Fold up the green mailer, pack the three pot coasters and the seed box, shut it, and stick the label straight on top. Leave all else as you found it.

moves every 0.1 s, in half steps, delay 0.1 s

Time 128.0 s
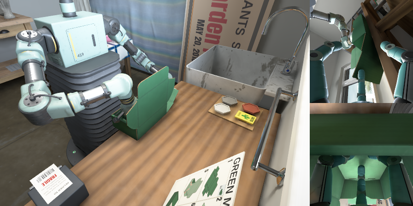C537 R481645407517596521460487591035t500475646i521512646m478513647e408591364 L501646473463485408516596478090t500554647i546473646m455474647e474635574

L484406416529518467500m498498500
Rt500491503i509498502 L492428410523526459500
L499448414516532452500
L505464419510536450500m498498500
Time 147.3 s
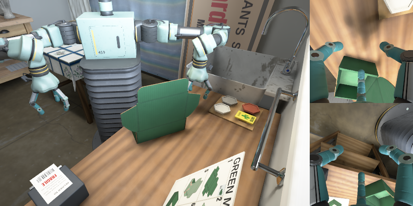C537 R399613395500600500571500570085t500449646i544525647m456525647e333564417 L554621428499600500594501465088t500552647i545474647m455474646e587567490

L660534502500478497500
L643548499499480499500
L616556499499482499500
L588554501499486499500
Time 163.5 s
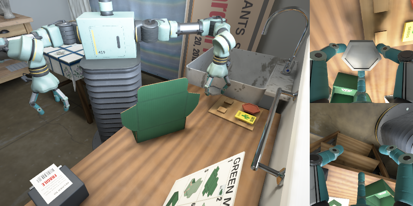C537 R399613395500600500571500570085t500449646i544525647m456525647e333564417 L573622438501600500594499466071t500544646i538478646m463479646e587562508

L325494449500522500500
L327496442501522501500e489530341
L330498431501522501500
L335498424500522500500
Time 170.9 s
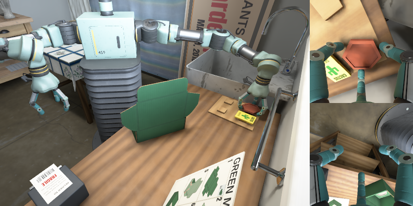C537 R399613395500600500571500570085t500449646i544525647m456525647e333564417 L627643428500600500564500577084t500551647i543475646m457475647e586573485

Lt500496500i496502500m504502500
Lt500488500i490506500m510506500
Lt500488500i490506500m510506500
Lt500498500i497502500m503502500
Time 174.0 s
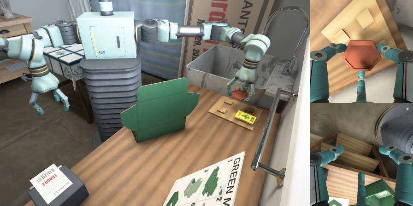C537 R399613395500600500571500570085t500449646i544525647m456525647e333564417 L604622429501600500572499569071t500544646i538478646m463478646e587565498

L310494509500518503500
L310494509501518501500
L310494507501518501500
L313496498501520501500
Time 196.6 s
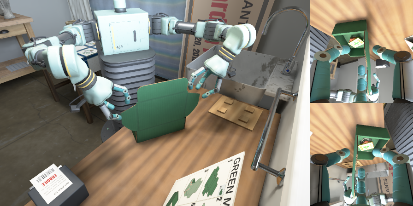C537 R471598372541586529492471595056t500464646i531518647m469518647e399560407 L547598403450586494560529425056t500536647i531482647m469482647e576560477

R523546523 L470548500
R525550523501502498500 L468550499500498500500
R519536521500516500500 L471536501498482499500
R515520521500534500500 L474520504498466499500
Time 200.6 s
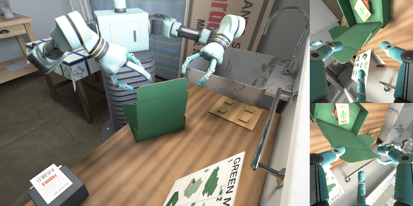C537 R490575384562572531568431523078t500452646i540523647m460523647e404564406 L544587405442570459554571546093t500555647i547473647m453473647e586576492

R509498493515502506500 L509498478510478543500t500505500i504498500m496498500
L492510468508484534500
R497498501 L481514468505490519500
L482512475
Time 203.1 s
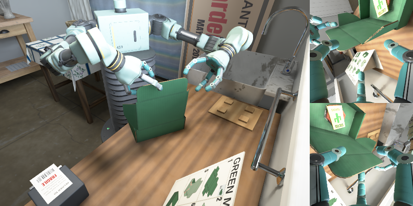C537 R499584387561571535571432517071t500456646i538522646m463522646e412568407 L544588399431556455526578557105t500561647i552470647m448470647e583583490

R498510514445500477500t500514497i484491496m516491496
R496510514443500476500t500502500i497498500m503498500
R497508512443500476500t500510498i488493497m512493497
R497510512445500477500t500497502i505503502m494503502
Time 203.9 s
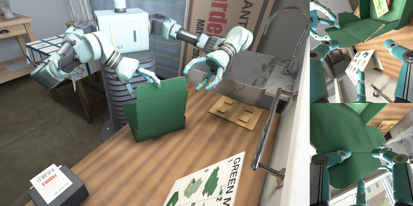C537 R500588389576565496556437554054t500466646i530517646m468517646e396584409 L544588399431556455526578557105t500561647i552470647m448470647e583583490

R492526525442492469500m501503501
R490536528445486466500t500494502m503503500
R489548532448482463500m505503499
R489570532453482467500t500491502m507503499
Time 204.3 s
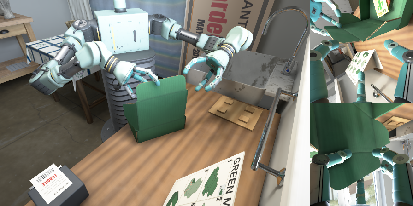C537 R499591391584551481548448571057t500468645i531518646m463518648e388595413 L544588399431556455526578557105t500561647i552470647m448470647e583583490

R490586528456484471500t500490502m510502499
R494590519465488479500t500490502m513500498
R498584510476492485500t500503500i495497499m509498498
R498562504t500514497i485492496m518491496
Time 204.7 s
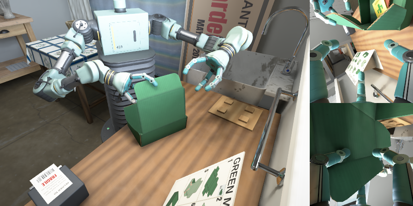C537 R498600396593529478532462587063t500464647i531518646m460523648e380611422 L544588399431556455526578557105t500561647i552470647m448470647e583583490

R500538500t500523492i475485489m532482490
R498502499507502505500t500523490i473484485m540478485
R496468498517504511500t500487503i513508504m513493500
R490448493523506516500m508496501
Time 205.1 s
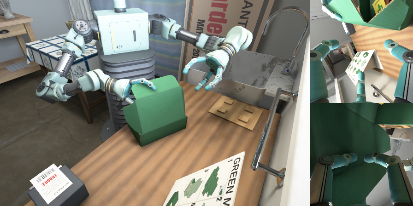C537 R498605397595523478529467590027t500485640i509505637m465520646e379616426 L544587399431556455526578557105t500561647i552470647m448470647e583583489

R489456495
Rt500488503
Rt500490502
R497490503t500490502m505503499
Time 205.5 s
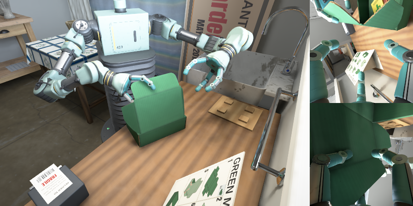C537 R497599396592532479534460585051t500469645i529517646m467514647e380610422 L544588398431556455526578557105t500561647i552470647m448470647e583583489

Rt500491502i501500500
Rt500492502m505504499
R499498502500500500500t500492502m506505499
R496488500504502502500
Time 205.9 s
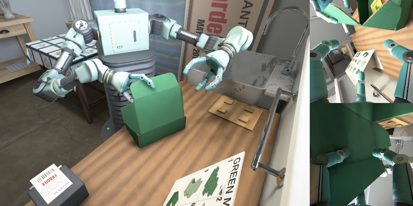C537 R497599396592532479534459585056t500464646i531518646m467514647e380609422 L544588399431556455526578557105t500561647i552470647m448470647e583583490

R487462495510504507500m507506499
R471432492520508515500m507506498
R442404497533510525500t500496500m507506498
R420396505545512532500
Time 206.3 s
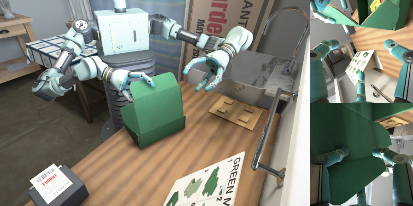C537 R496597396591535479536457583058t500461648i531518646m468517647e380606420 L544588399431556455526578557105t500561647i552470647m448470647e583583490

R407402509553512533500t500503499m502502499
R414420507555512530500t500502499i503502500m496500500
R435448499550510521500t500502499m493498501
R459472489545512510500t500498499i505503500m491499501
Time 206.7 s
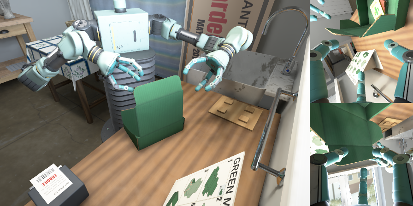C537 R483582395582554484549445567058t500460647i531518646m473522645e377588414 L544588399431556455526578557105t500561647i552470647m448470647e583583490

R478492480542512504500t500498500m493500501
R487502473539514501500t500495500i505503500m493502501
R494508469539514499500
R494510467538514498500t500495500i505503500m495503500
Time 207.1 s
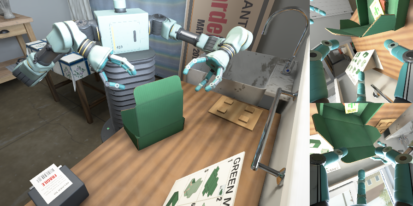C537 R478579393579561492556434550068t500458646i536521646m464521647e376583413 L544588399431556455526578557105t500561647i552470647m448470647e583583490

R497514466538514498500i503502500
R496514464538514498500t500495500i505503500m495503500
R496516464538514498500i503502500
R497516462538514498500t500495500i505503500m495503500
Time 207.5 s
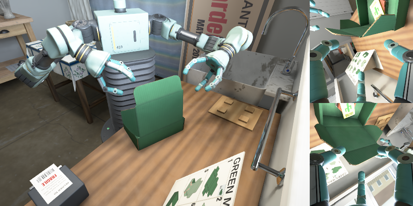C537 R478581388579561499558425532079t500453646i541524646m459524647e378584413 L544588399431556455526578557105t500561647i552470647m448470647e583583490

R496516464538514498500t500496500
R498516462537514500500t500495500i505503500m495502500
R498516464537514500500t500496500
R496516464537514500500t500495500i505502500m495503500
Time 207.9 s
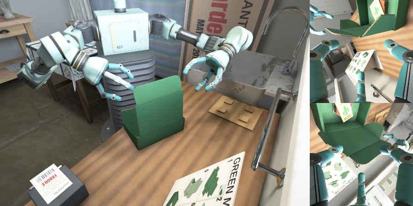C537 R477583383580560504559421515088t500448646i545526647m455526647e380586412 L544588399431556455526578557105t500561647i552470647m448470647e583583490

R496514464538514498500t500496500m497502500
R496514464538514498500t500495500i505503500m495503500
R496514464538514498500t500496500i503502500m497502500
R497512466533512499500
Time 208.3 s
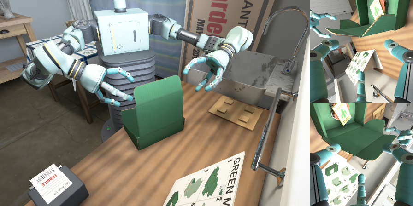C537 R477586377580559511560420492101t500442646i551529647m450529647e384586412 L544588399431556455526578557105t500561647i552470647m448470647e583583490

R499510478524510499500
hold
R499500497
hold
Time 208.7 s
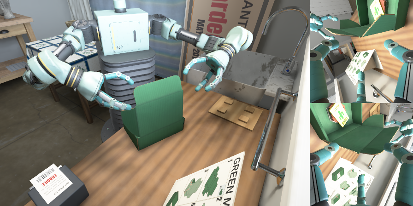C537 R477588372581556515558422477105t500439647i552530647m448530647e386586411 L544588398431556455526578557105t500561647i552470647m448470647e583583490

hold
hold
hold
L501498503
R499496502
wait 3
L494502526502502490500t500498500i499501500m501501500
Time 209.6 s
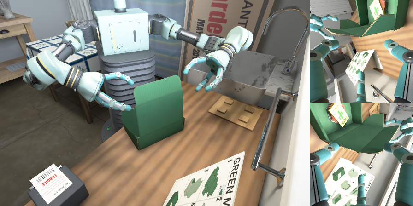C537 R477588372581556515558422476105t500439647i552530647m448530647e386586411 L544588399431556455526578557105t500561647i552470647m448470647e583583490

L487508551503506477500t500492500i495503500m505503500
L478516588506510461500t500495500i498501500m502501500
L469522615507514448500t500496500i497502500m503502500
L453532621508516440500i497502500m504502500
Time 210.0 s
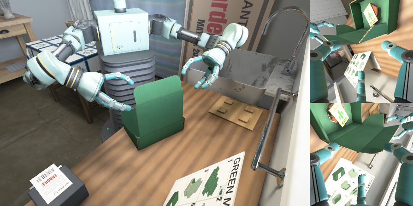C537 R477588372581556515558422476105t500439647i552530647m448530647e386586411 L543590406437565458537573557097t500556647i549472647m451472647e586582493

R500496504496498500500t500503500i498499500m502499500 L434540611508518434500t500495500
R499494513483492499500t500506500i495497500m504498500 L408552580509518432500t500498500i496502500m504502500
R499490523468484498500t500505500i497498500m502499500 L386560550510518430500t500495500i496502500m504502500
R499484534456478497500t500506500i493496500m506496500 L364566523510518430500t500498500m504502500
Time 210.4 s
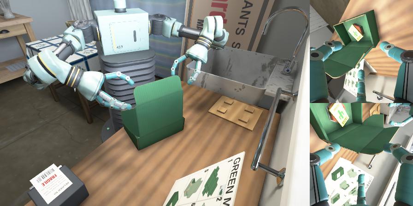C537 R477588373581557514559421480099t500443647i550528647m450529647e386586411 L533597422458584465563554555089t500552647i546474647m455474647e589577499

R498482540448474495500t500515499i481489498m519489498 L354568506510518430500t500494500i493504500m504502500
R498480545445472496500t500501500i498499500m503498500 L351570498509518432500i496502500m504502500
R498482545443472496500t500498500i501500500m501500500 L358570497508518434500t500495500i496502500m504503500
R498482545444472498500t500497500i505503500 L380570497506516444500t500495500i496502500m504503500
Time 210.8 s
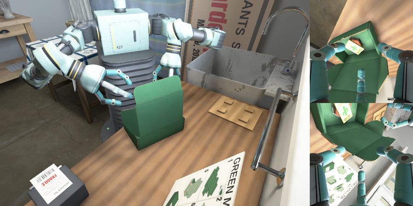C537 R477586378581558510558419509079t500451646i540523646m460523647e383586412 L513608423487595473582525551078t500547647i540477647m459476647e579570480

R500482546444472498500t500503500i499500500m501500500 L408570498505512457500t500495500i496503500m504503500
R501480544444472498500t500508500i489494499m510494499 L442574499503506473500t500492499i490506498m510506498
R504480543443470496500t500503500i497498500m503498500 L469576502t500482495i478513493m522513493
R508482538443470496500t500506499i493496499m507496499 L486580503t500501500i500499500m500499500
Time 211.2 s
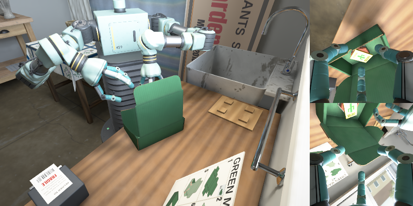C537 R476584384580559504553425540073t500454646i538522646m462522646e379585413 L500619422508597476589504546061t500539646i533481646m467481646e561566463

R510482533447472497500t500502500i502501500m499501500 L495580502t500506501i507496502m493496502
R513482525462476502500 L499576502
R519482517480480507500t500498501i504502501m496502501 L500570504500504500500
R530482506508486516500 L506554507502520496500
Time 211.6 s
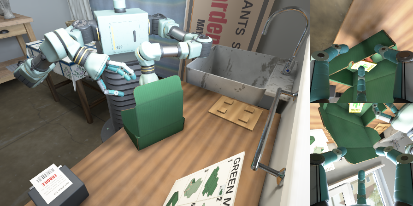C537 R478581388581559501545438564071t500456646i538522646m463522646e377585413 L499631422509597476589503546065t500541646i535480647m465480647e558573462

R539482495531492524500t500496500i503502500m496502500 L509538510503534493500
R547482481546496530500 L509522510503534493500
R549482475551498533500t500498500i502501500 L505510509502524494500
R539486480539500525500 L502502505
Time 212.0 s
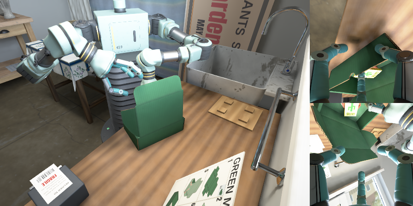C537 R483580387573567513549435558079t500452647i541524646m459524647e385577410 L499637423509597476594500533066t500541647i536479647m464480647e559577463

hold
hold
hold
hold
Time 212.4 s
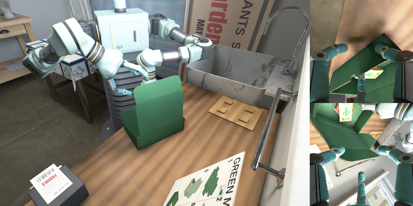C537 R487578385567571523555432549080t500452647i542524647m458524647e396570407 L500638423509597476595499530066t500541646i536479647m464479647e559577463

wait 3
R502496505
L502498501
hold
hold
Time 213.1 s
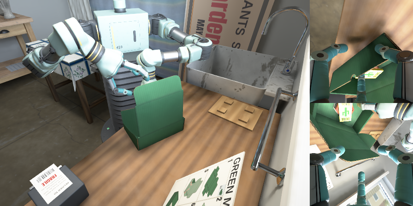C537 R487578385567571523555432548080t500452647i542524647m458524647e396570407 L500638423509597476595499530067t500541647i536479647m464479647e559577463

hold
R522518509 L501496503
R541540517t500501500i499500500m501499500
R553556523495500496500t500505499i494497499m506496499
R552556522486500492500t500503500i497498500m503498500
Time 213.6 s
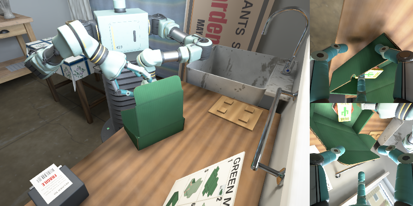C537 R490581386567571523555432548079t500452647i541524647m459524647e397571407 L500637423509597476595499530066t500541647i536479647m464479647e560577463

R537544520474500485500t500507499i491495499m509495499 L501498503
R522530516462500477500t500516497i481489496m519489496
R508520512455500472500t500504500i495497500m505497500
R502514510450500470500t500510499i489493498m511493498 Lt500501501
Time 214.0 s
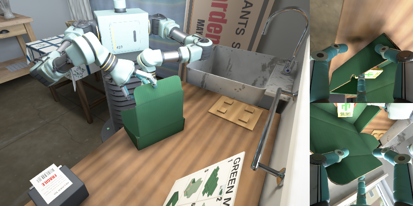C537 R496588388572568514550435557050t500465645i528516644m472516645e398579408 L500637423509597476595499530066t500541647i536479647m464479647e560577463

R501514509448500469500t500495502i508504502m492505502
R501512509448500469500t500498501i505503502m495503502 Lt500501500
R499512508448500469500i506504502m493505502
R499512508449500467500t500500501i501501501m499501501
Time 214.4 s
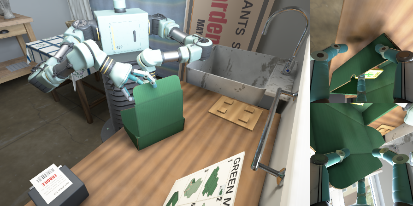C537 R496591389582557497541445573057t500463646i531518646m468518646e390589411 L500637423509597476595499530067t500542647i536479647m464479647e560577463

R498518510451496466500t500501500 Lt500500499
R496526514452490465500m502499500
R495536517455484462500m503499499
R494548519457480462500m504499499
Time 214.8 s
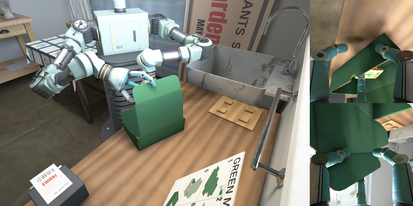C537 R496593390591540487531459586058t500465646i531518647m466518647e384600416 L500637423509597476595499530067t500542646i536479647m464479647e560577463

R493568517461482464500m505499499 Lt500500501
R495584511463484469500t500498501m507499499
R501590503471490477500t500496502m509499499
R504582495478494484500t500494502m512498498
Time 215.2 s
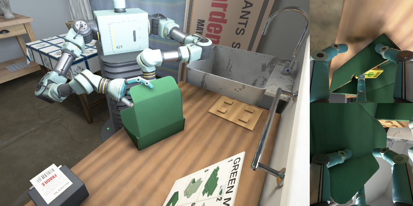C537 R495601392597520490516474595059t500468646i531518647m460520647e379614425 L500637423509597476595499530067t500542647i536479647m464479647e560577463

R508560492m515497498
Rt500492501m520495497 Lm505501499
Rt500505499i492495498m513496498
Rt500517495i480489493m522488495 Lm506502499
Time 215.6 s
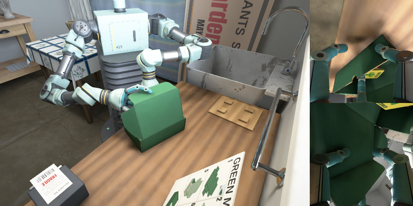C537 R495608391599513490512480597065t500464647i531518647m456525647e379621430 L500637423509597476595499530070t500542647i536479647m460478647e560577463

R506510500500500504500t500528489i469482484m534480488 Lm507502499
R504508502t500493501i508504502m511493500
Rm508494501 Lm508502499
Rm505495501
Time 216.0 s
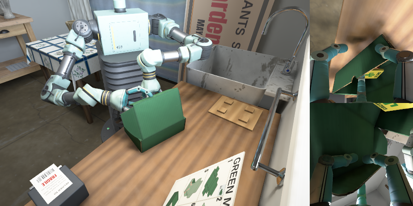C537 R496610391599514490512481597039t500476643i516509642m465521646e379622430 L500637423509597476595499530069t500542647i536479647m461478647e560577463

Lm508503498
Ri503502500m511494498 Lm508503498
R501496503500500500500m513493498 L501498503m508503498
Rm514492498 Lm509503498
